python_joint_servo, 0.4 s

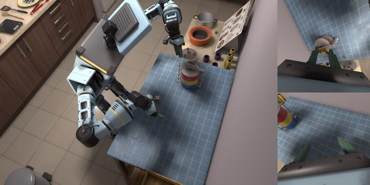R joints 121 62 -83 128 -105 65 35, 505 -193 204, 51 35 -78, 57 -82 1, 92. L joints 141 50 -86 116 -80 85 -59, 486 182 294, 32 -19 -93, -74 56 -37, 32. Torso joints 386. Base. Camera 760 -824 1376, -30 49 -82, 91 41 -9
right.servo_j([2.112, 1.086, -1.443, 2.238, -1.825, 1.127, 0.612])
right.gripper.move(0.092)
left.servo_j([2.460, 0.873, -1.496, 2.017, -1.405, 1.491, -1.031])
left.gripper.move(0.032)
torso.move(0.386)
base.move(0.000, 0.000, 0.000)

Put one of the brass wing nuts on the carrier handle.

right.servo_j([2.111, 1.087, -1.443, 2.238, -1.826, 1.126, 0.612])
left.servo_j([2.455, 0.672, -1.617, 1.685, -1.628, 1.510, -1.562])
left.gripper.move(0.000)
